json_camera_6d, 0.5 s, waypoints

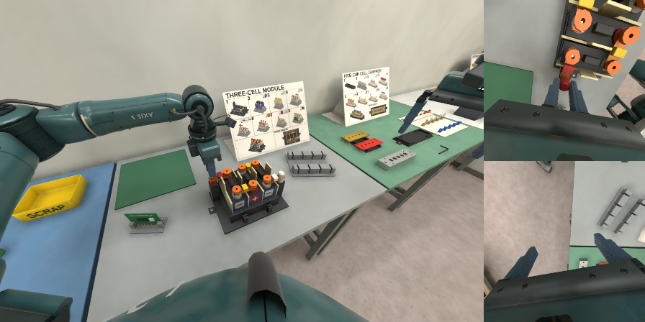R 427 -49 351, 1 76 65, -63 -51 59, 110. L -95 28 493, 1 75 66, 43 59 -68, 19. Base. Camera 491, 0 -75 -66
{"right": {"position": [0.427, -0.049, 0.351], "rotation": [-0.780, 0.412, -0.471, -0.625, -0.507, 0.594], "gripper": 0.110}, "left": {"position": [-0.095, 0.028, 0.493], "rotation": [0.904, -0.292, 0.313, 0.428, 0.592, -0.683], "gripper": 0.019}, "base": [0.000, 0.000, 0.000]}

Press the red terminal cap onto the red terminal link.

{"right": {"position": [0.427, -0.049, 0.351], "rotation": [-0.780, 0.411, -0.471, -0.625, -0.507, 0.594], "gripper": 0.110}, "left": {"position": [-0.095, 0.049, 0.508], "rotation": [0.904, -0.288, 0.316, 0.427, 0.594, -0.682], "gripper": 0.000}, "base": [0.000, 0.000, 0.000]}
